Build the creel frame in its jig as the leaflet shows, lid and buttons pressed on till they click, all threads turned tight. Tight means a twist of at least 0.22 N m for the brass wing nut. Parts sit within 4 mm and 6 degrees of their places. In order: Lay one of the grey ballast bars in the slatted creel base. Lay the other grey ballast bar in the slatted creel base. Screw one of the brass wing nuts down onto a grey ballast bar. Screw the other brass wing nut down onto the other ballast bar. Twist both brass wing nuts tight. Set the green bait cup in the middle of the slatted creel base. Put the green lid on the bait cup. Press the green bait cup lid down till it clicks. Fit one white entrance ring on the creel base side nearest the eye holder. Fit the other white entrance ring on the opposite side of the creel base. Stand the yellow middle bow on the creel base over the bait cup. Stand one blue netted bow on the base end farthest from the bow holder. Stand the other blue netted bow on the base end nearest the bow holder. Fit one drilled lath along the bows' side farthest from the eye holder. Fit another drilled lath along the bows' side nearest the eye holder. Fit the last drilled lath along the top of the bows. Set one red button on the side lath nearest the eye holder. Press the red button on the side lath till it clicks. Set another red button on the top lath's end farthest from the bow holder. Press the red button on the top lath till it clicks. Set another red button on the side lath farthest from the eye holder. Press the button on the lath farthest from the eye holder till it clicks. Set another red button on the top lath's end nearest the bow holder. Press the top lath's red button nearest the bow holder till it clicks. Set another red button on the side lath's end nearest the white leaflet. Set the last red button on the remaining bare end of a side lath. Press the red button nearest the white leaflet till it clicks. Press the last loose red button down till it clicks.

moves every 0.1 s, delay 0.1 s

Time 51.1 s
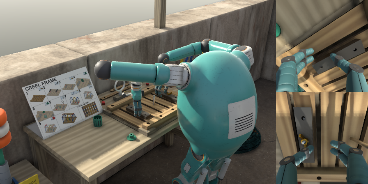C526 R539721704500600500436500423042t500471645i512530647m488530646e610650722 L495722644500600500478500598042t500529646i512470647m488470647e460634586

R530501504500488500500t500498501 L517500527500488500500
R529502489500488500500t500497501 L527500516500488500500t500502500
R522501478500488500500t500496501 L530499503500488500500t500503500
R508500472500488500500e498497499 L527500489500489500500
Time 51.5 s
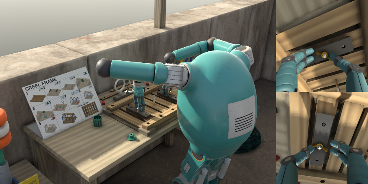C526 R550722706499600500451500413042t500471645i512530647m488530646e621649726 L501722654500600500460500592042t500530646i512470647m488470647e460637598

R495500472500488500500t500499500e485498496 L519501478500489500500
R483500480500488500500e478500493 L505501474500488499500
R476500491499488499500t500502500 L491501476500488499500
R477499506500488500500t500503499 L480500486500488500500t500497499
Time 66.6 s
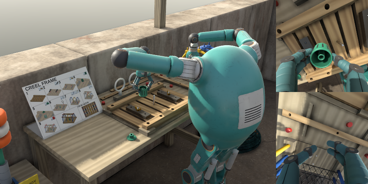C526 R594705759499600500407499536026t500478645i512521646m488521647e668640750 L510699673500600500594500533043t500530645i512469646m488470646e478627604

L537504523
L524513514
L511512506
L503505502
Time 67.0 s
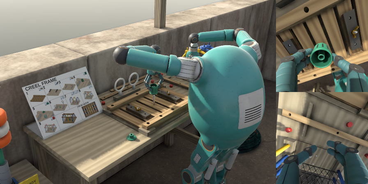C526 R594705760499600500407499536026t500478645i512521646m488521647e668640750 L524702682500600500594500533043t500530645i512469646m488470646e479630623

hold
hold
L500506499
L500512499499500500500
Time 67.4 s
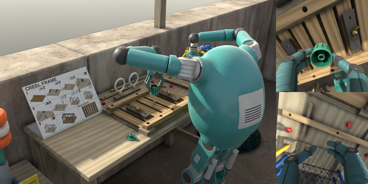C526 R594705759499600500407499536026t500478645i512521646m488521647e668640750 L524703682500600500594499533043t500530645i512469646m488470646e479630624

L501518500
L500522500
L500526500
L500528500
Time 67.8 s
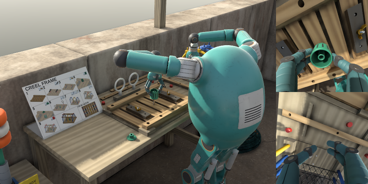C526 R594705760499600500407499536026t500478645i512521646m488521647e668640750 L524712682500600499594500533043t500530645i512469646m488470646e479635626

L500528499
L501524500
L500514500e501505504
hold
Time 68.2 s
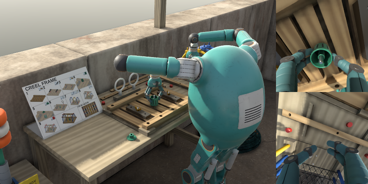C526 R594705759499600500407499536026t500478645i512521646m488521647e668640750 L524723682500600499594500533043t500530645i512469646m488470646e479642627

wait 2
L500500500
hold
Lt500491498i500507499m500507499
Lt500501500i500501500m500501500
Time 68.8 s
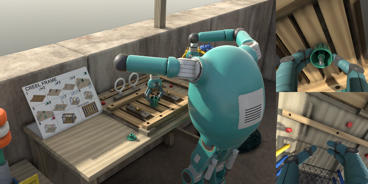C526 R594705760499600500407499536026t500478645i512521646m488521647e668640750 L524723682500600499594500533045t500531645i512468647m488470647e479641628

Lt500502500i500499500m500499500
Lt500502500i500497500m500497500
L500499500t500503500i500496500m500496500
L500496500t500505500i500495500m500495500
L500490500i500497500
L500482500
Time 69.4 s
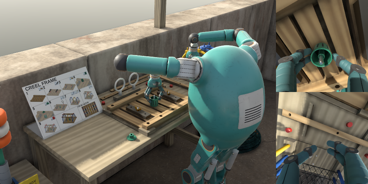C526 R594705759499600500407499536026t500478645i512521646m488521647e668640750 L524722682500600499594500533054t500536645i512464647m488465647e479641628

L499473500
L497466498
L486470489
L469483476
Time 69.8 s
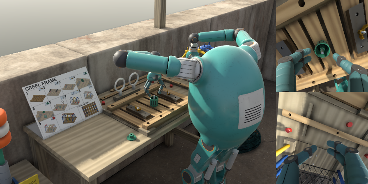C526 R594705760499600500407499536026t500478645i512521646m488521647e668640750 L523709681500600500594500533057t500537645i512463647m488464647e479635625

L459496465
L457504459
L460507455
L464507452
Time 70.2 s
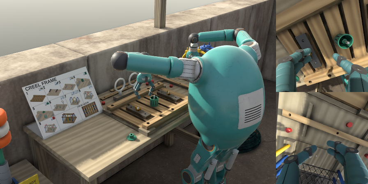C526 R594705759499600500407499536026t500478645i512521646m488521647e668640750 L506708665501600500594499533057t500537645i512463647m488464647e478629603

L468507450
L473507447
L478507445
L484508444
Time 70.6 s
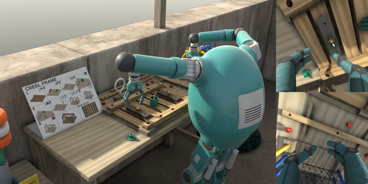C526 R594705759499600500407499536026t500478645i512521646m488521647e668640750 L493711643501600500594499533057t500537645i512463647m488464647e485622578

L489508442e532480460
L494507441e535481462
L499509442
L503513442
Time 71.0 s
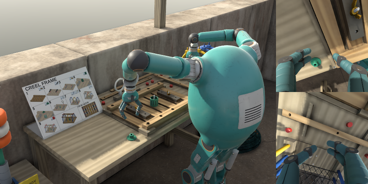C526 R594705759499600500407499536026t500478645i512521646m488521647e668640750 L489715617501600500594499534057t500537645i512463647m488464647e499613560

L505518451
L505522468
L503519483
L501509494
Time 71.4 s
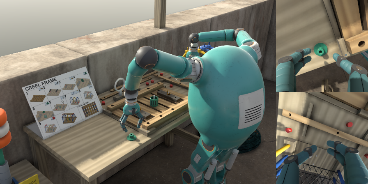C526 R594705759499600500407499536026t500478645i512521646m488521647e668640750 L490723599501600500594500533057t500537645i512463647m488464647e508607554

hold
hold
hold
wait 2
L499500501
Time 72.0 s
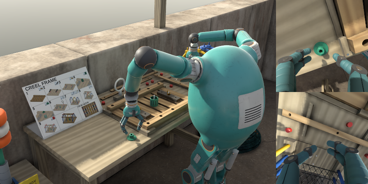C526 R594705759499600500407499536026t500478645i512521646m488521647e668640750 L490724598500600500594500534057t500537645i512463647m488464647e507608555

hold
L499500500
hold
hold
L500505500t500496500i500504500m500504500
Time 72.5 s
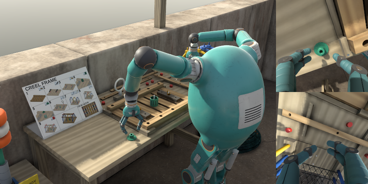C526 R594705759499600500407499536026t500478645i512521646m488521647e668640750 L490724598500600500594500533057t500537645i512463647m488464647e507608555

L500511500t500495500i500505500m500505500
L500513500t500495500i500505500m500505500
L500512500t500495500i500505500m500505500
L500510500t500495500i500505500m500505500
